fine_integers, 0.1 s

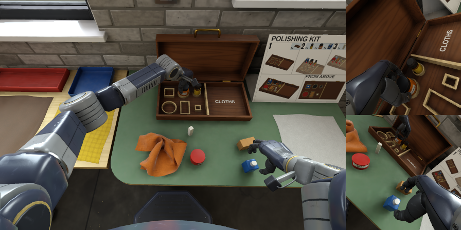R 266 -295 98, 0 0 -100, 98 21 -1, 56, tips 15 11 124, 24 82 126, 6 82 125, -10 40 66, -22 39 60. L 630 -59 56, 0 0 -100, -81 58 0, 26, tips 14 -18 124, 15 -73 125, 6 -45 62, -10 -43 56, -22 -42 51. Base. Head 0 59. Camera 102 -1 676, 52 0 -86, 0 -100 0
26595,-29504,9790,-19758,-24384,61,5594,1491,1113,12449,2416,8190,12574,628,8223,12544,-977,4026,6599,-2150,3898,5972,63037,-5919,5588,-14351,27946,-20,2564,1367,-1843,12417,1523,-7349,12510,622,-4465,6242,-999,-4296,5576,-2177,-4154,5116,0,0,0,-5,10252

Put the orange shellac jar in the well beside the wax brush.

26492,-29546,9797,-19761,-24383,47,5592,1508,1121,12448,2414,8207,12575,624,8227,12540,-978,4029,6614,-2133,3898,5975,63059,-5763,5522,-14346,27933,-31,1047,1566,-3339,12116,1660,-5977,12219,623,-4467,6234,-1012,-4325,5550,-2137,-4153,5119,-19,-11,-2,-9,10244
